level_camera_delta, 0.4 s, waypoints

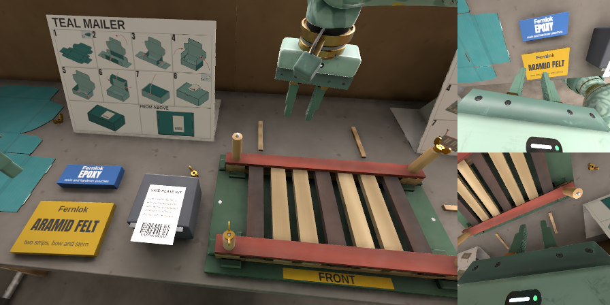R 134 271 312, 0 100 0, -97 0 26, 28. L -386 304 208, 0 100 -1, 92 0 -40, 32. Base. Head 5 52. Camera 1292, 0 79 62, 100 0 0

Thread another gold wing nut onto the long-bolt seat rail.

R501500500502501500500 L501500500500500500500 B511568501
